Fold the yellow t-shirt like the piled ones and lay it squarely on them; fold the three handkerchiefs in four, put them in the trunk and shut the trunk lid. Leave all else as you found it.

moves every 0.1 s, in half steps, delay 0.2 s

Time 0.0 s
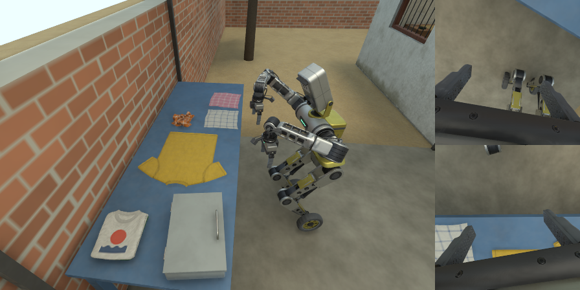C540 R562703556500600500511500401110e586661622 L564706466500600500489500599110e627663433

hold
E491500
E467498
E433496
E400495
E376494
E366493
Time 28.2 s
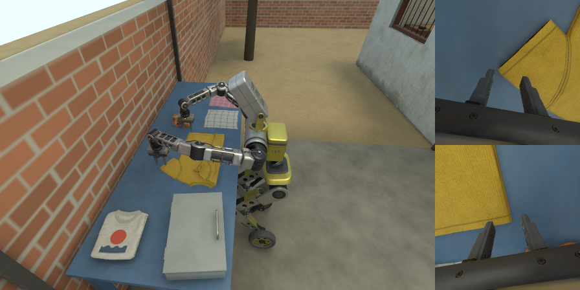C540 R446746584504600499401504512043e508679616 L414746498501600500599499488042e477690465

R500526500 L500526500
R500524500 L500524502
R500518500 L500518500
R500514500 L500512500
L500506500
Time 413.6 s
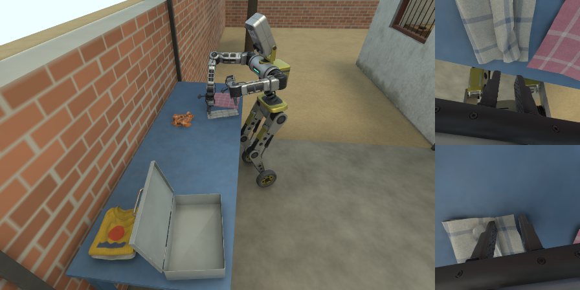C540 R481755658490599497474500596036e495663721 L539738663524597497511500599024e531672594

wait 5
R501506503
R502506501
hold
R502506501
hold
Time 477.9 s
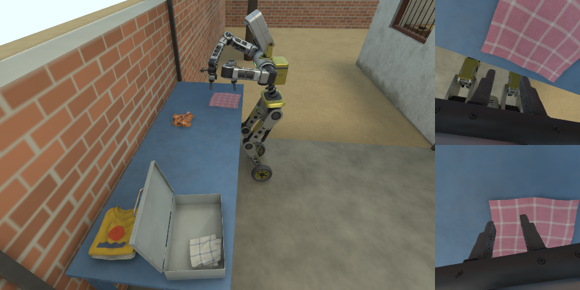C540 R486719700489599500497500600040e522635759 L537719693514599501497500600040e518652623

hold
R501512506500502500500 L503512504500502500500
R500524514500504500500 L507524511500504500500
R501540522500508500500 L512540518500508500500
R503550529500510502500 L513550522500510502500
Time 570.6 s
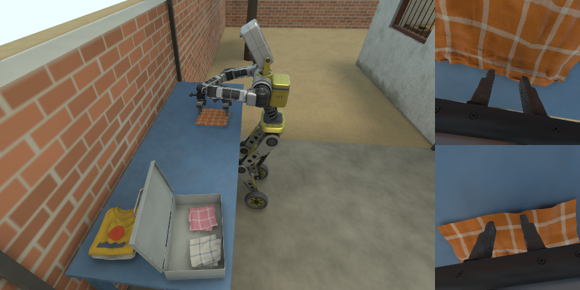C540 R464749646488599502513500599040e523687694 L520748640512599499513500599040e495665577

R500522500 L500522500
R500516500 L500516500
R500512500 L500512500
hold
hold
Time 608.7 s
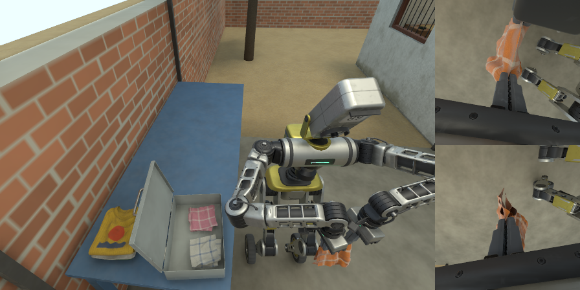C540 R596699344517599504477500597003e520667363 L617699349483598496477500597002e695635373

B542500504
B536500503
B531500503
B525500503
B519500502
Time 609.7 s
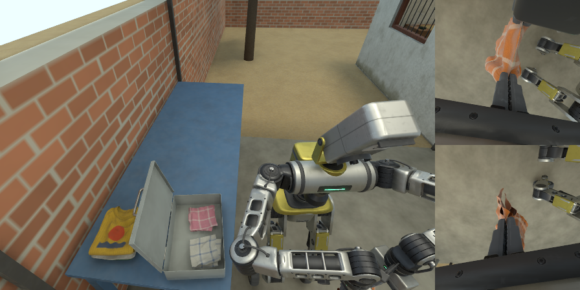C540 R598699313517598505475500597003e523667327 L620699318483598496475500597002e697635341

B500500481
B500500475
B500500469
L498500500 B500500462
R498500500 B501500456
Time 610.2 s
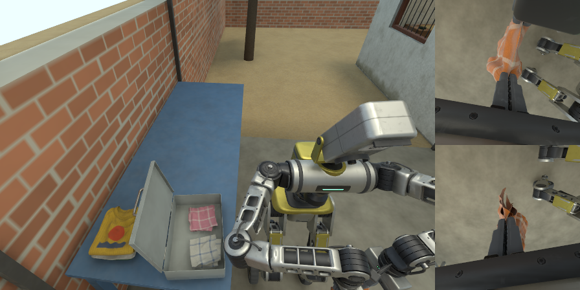C540 R592699314517598503482500598003e518667331 L614699318483598497482500598002e694635336

R498500500 B501500451
B500500446
B500500440
B500500436
B500500432
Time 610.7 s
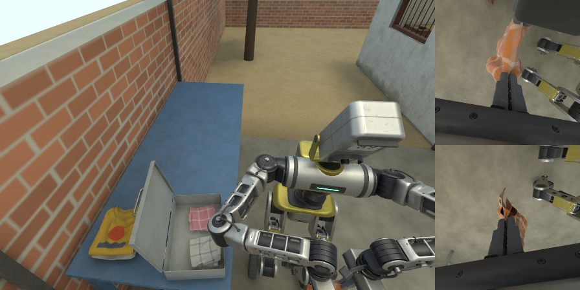C540 R575699318517598500500500600003e506667347 L596699317483598500500500600002e679635322

B500500428
B500500424
R498500501 B500500421
L498500501 B500500419
B500500418
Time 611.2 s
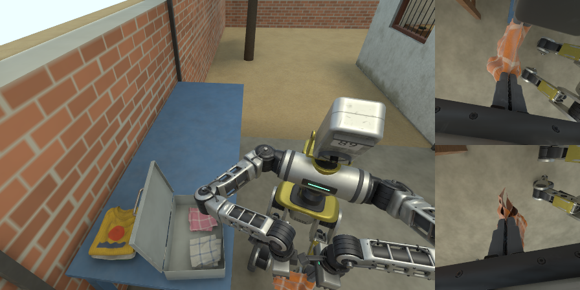C540 R551699329517598496526500596003e493667375 L572699323483598505526500596002e654635306

B500500416
B500500415
B500500415
B500500415
B500500415
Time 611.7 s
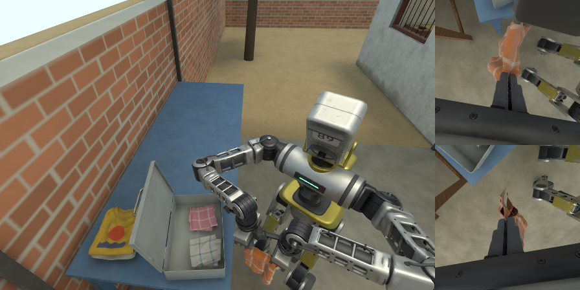C540 R528699350515598491555500584003e488667412 L546699338486598510555500584002e619635296

B500500417
B500500419
B500500421
B500500423
B500500427
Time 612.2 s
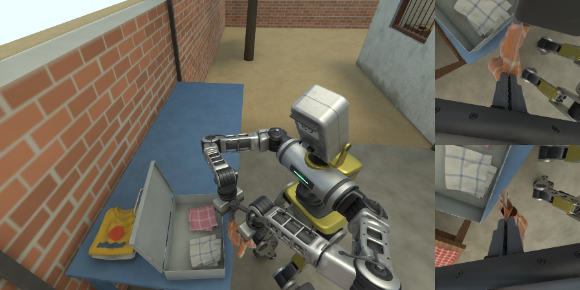C540 R514699377511598487578500562003e494667449 L527699360489598514578500562002e583635297

B500500430
B500500434
B500500439
B500500444
L501500498 B500500449
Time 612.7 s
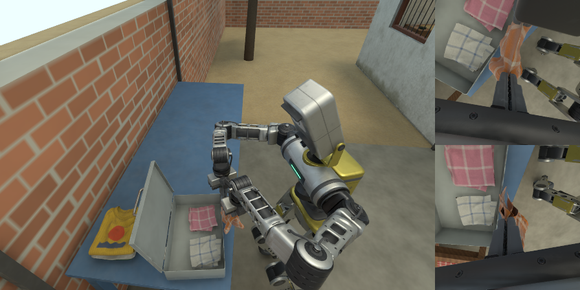C540 R508699403507598484592500540003e509667477 L516699382493598516592500540002e553635308

B500500455
R500500498 B500500461
B500500467
B500500473
B500500479
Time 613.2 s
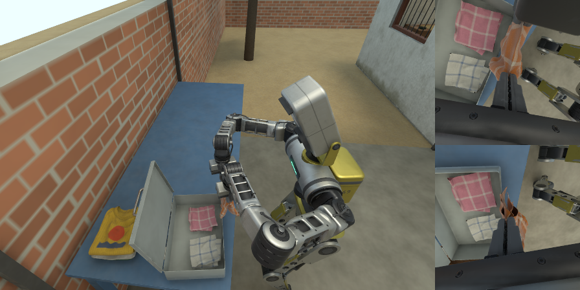C540 R508699419504598483597500523003e522667494 L513699398496598517597500523002e535635319

L500500498 B500500486
R500500498 B500500493
hold
hold
hold
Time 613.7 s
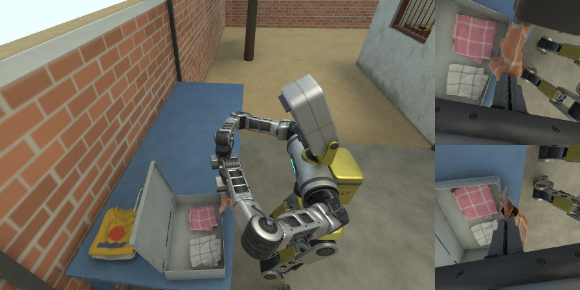C540 R509699425503598483598500517003e528667499 L512699403497598517598500517002e529635324

hold
hold
hold
hold
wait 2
R508500498500502500500 L508500496500502500500
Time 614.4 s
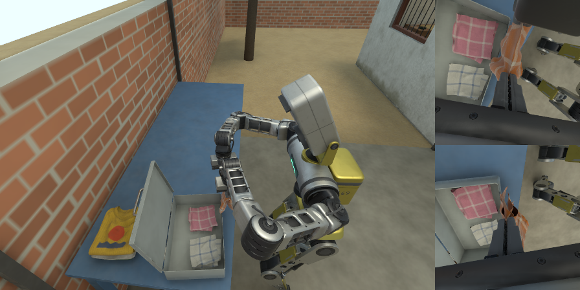C540 R509699425503599483598500517003e528667499 L512699403497598517598500517002e529635324

R518502497500504500500 L518500495500504500500
R530504494 L528502491
R536506492500502500500 L536506492
R539510490 L539510490500502500500
R539514490 L539512490
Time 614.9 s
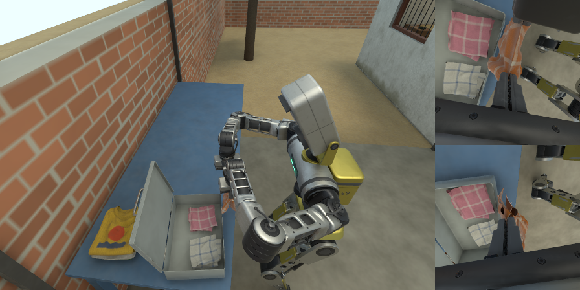C540 R514700424503598483599500516003e529668500 L517700402497598517599500516002e530635322

R534516492500502500500 L534516492
R530518494 L528518493500502500500
R524526495 L522526493
R520532495 L520532495e498504500
R516532497500502500500e503490510 L516532497500502500500
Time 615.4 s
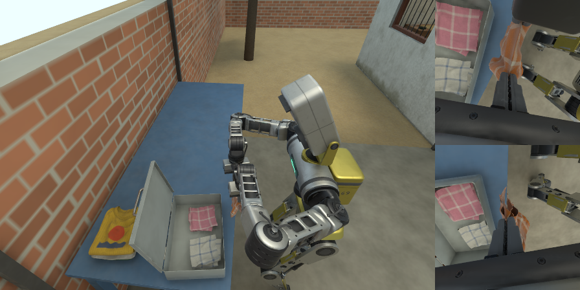C540 R523704421502599483599500514003e529670500 L526704400497598517599500514002e531636320

R514530495e501436512 L510530499
R508528496e505388512 L506530498500502500500
R500530500498502500500e508408504 L500532498500502500500
R492534502498504498500e504450496 L492534498500504500500
R482536501500504498500e498486494 L478536499500504500500
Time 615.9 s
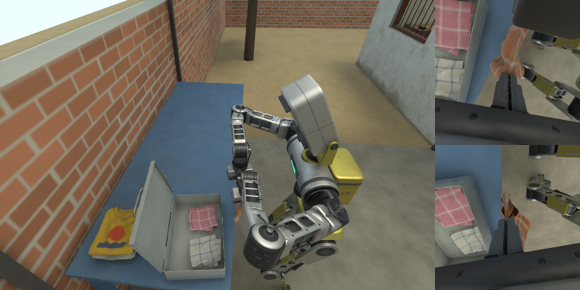C540 R526712420502599483599501513003e529659501 L529712399497598517599500513002e530638320

R472532499500504500500e496506496 L468534498500504500500
R468528498500504500500 L464528498500504500500
R466524500500504500500 L462522498500504500500
R464520500500504500500 L460518498
R462516498 L460516498500502500500
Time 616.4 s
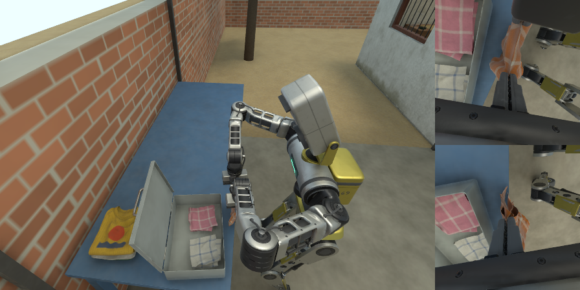C540 R520721420502598483600499510003e529654500 L522721398498598517600500509002e528644321

R460512498500502502500 L460512498500504500500
R460510498500504502500 L458512498
R460510498500504500500 L458510500500502502500
R460510498 L458508500500502502500
R458508498500502500500 L456508500500502500500
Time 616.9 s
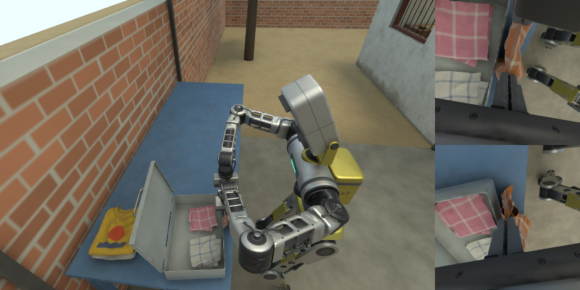C540 R510725420501598482600500507003e528657498 L511725398499598517600500507002e526648321

R458508500 L456508498500502500500e493506512
R460508500500502498500 L458508498500502498500e493506512
R460508498 L458506498500502498500e493510510
R458508498500502498500 L458508498500502496500e491514514
R458508498500500496500 L458508498500502496500e491512516
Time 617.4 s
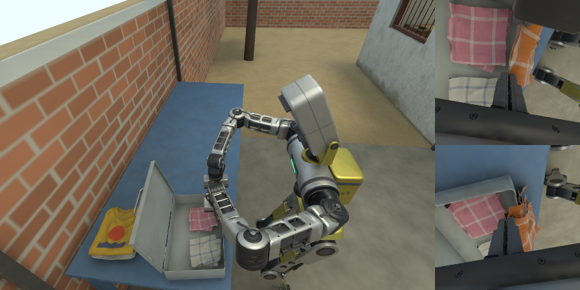C540 R499727420502598482600498505003e526660495 L499727398500598518600499505002e524650324

R458508500500500496500 L458508500500502496500
R460508498500500496500 L458508500
R460508498500500496500 L460510498500502496500
R458510498500500496500 L460510498500502494500
R460510498500500494500 L458510498500500494500
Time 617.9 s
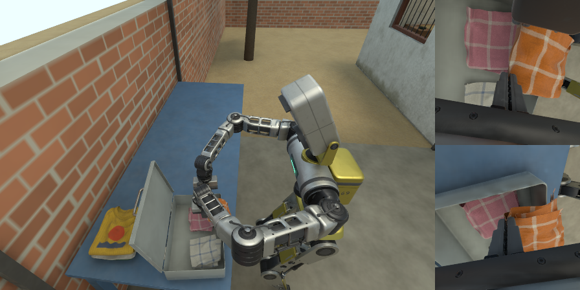C540 R487729419506598483600495505003e524663488 L488729397504598517600495503002e522654328

R460512498500498494500 L460512498500500496500
R464512498500498496500 L464512498500502496500
R468512498500500496500 L468512500500502496500
R474510501 L476510499500500496500
R482508499500500498500 L482508499
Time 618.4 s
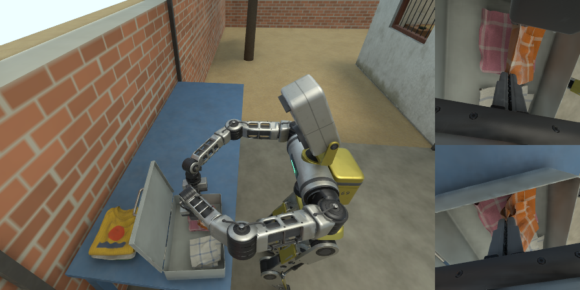C540 R477732418511598483599489506003e522667479 L478732397509598518599490502002e519660334

R492504500
hold
hold
hold
L500500500500500498500
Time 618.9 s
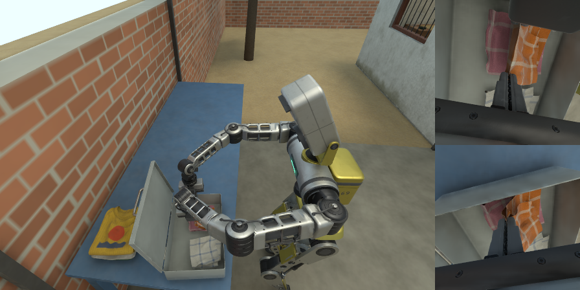C540 R474734418513598483599488506003e521668474 L475734397511598518599489502002e518662338

hold
R498500500
R498498500
hold
hold
hold
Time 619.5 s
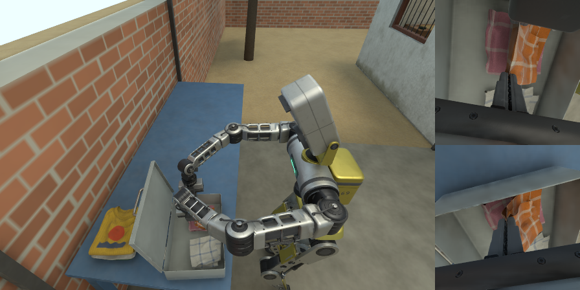C540 R473734419513598483599488506003e521668474 L475734397512598518599488502002e518662338

R496504500 L496504500
R492510500 L492508500
R488516499500500502500 L488516499500500502500
R486520499 L484520501500500504500e499504510
R484524501500500504500 L484524501500500504500
R482528501500500506500 L482526501500500506500
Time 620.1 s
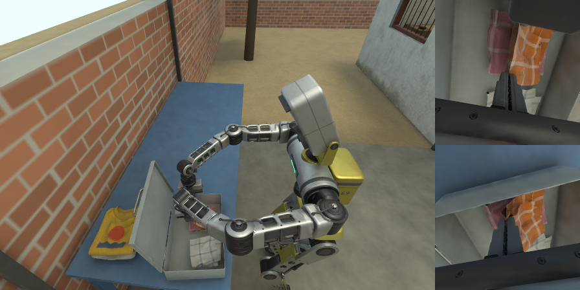C540 R472735418512598483599489506003e521670472 L473736396511598518599488502002e518664339

R482530501500502508500 L482530499500498508500
R484530501502502508500 L484530501500498508500
R488526501502502508500 L488526501500498508500
R488522499500502508500 L488524501500500508500
R488518499500502508500 L490518499500500508500
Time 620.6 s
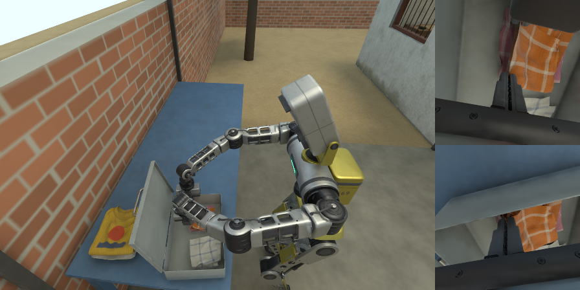C540 R467743419507598483600494505003e521673469 L468743397505598518600494503002e518667342

R492514500500500506500 L492514500500498506500
R496506500500500504500 L496506498500498504500
hold
R500500500 L500500500
hold
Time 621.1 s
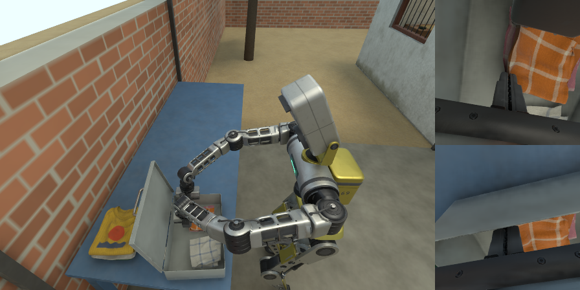C540 R465747418501599483600500504003e522675469 L466747397499598518600500504002e518669342

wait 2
R498500500500500502527 L498500500500500502528
R494498500500502504500 L494498500500500504500
R490498499500502506500 L490496499500500506500
R490496499500502508500 L490496499500498508500
R492496500500500508500 L492496500500498508500
